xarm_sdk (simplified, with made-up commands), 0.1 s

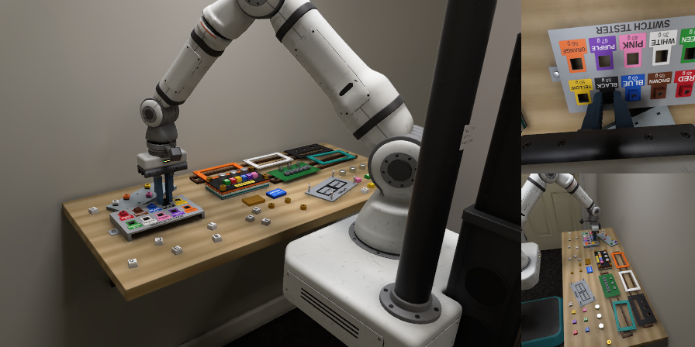R 559 236 38, 0 0 -100, 2 100 0, 14. Camera -328 664 498, 71 -59 -37, -63 -78 3
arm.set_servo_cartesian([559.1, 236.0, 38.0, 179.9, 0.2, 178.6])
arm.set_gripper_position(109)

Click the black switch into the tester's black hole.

arm.set_servo_cartesian([560.0, 236.5, 26.3, 179.8, 0.3, 178.6])
arm.set_gripper_position(1)
